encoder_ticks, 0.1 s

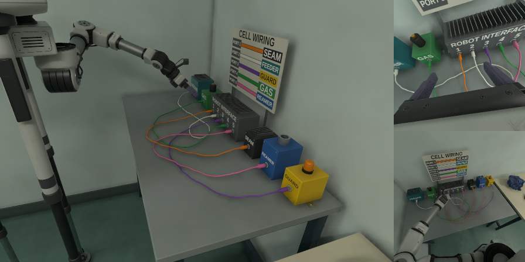R joints -70 108 101 119 116 39 -56, 809 52 171, 69 -16 -71, -23 -97 0, 110. Torso joints 686. Base. Camera 190 -971 583, 48 74 -48, 85 -53 3
1253,3278,3192,3405,3370,2490,1416,110,686,0,0,2048

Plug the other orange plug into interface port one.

done
